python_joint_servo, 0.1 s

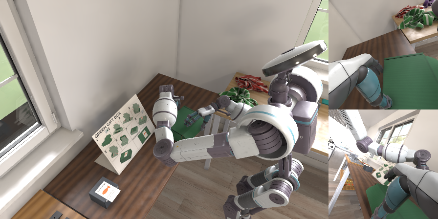R joints 9 15 -7 123 73 -63 -46, 486 -12 95, 17 60 -78, 43 67 61, 119, tips 23 -13 152, 30 130 153, 6 130 154. L joints 72 24 -64 90 69 -74 -10, 672 -49 81, -20 14 -97, -37 91 20, 86, tips 20 -4 153, 30 -110 155, 6 -111 155. Torso joints 515. Base. Camera -60 1040 1361, 44 -57 -69, -79 -62 1
right.servo_j([0.159, 0.256, -0.115, 2.155, 1.270, -1.098, -0.806])
right.gripper.move(0.119)
right.move_thumb(0.023, -0.013, 0.152)
right.move_index(0.030, 0.130, 0.153)
right.move_middle(0.006, 0.130, 0.154)
left.servo_j([1.264, 0.427, -1.124, 1.565, 1.209, -1.293, -0.172])
left.gripper.move(0.086)
left.move_thumb(0.020, -0.004, 0.153)
left.move_index(0.030, -0.110, 0.155)
left.move_middle(0.006, -0.111, 0.155)
torso.move(0.515)
base.move(0.000, 0.000, 0.000)

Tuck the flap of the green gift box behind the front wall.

right.servo_j([0.149, 0.248, -0.107, 2.094, 1.339, -1.088, -0.861])
right.gripper.move(0.118)
right.move_thumb(0.022, -0.015, 0.151)
left.servo_j([1.266, 0.422, -1.127, 1.551, 1.218, -1.297, -0.185])
left.gripper.move(0.085)
left.move_thumb(0.022, -0.005, 0.154)
left.move_index(0.030, -0.111, 0.155)
left.move_middle(0.006, -0.110, 0.155)
